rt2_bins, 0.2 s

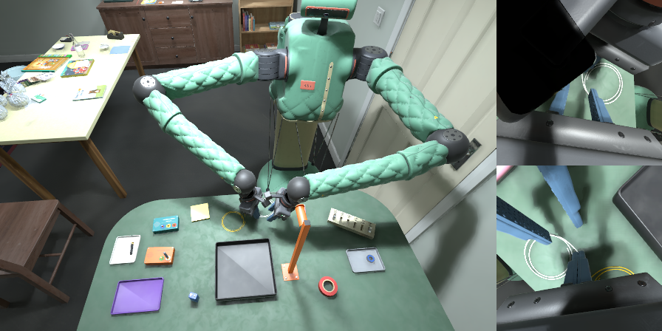R 684 -291 823, 11 23 -97, 91 -42 0, 0. L 696 -234 855, -6 -42 -91, -99 16 0, 37. Camera 1203 -311 1736, -66 -1 -75, -1 100 -1

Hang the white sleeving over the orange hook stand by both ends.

0 128 128 128 128 128 128 255 120 127 123 128 129 149 169
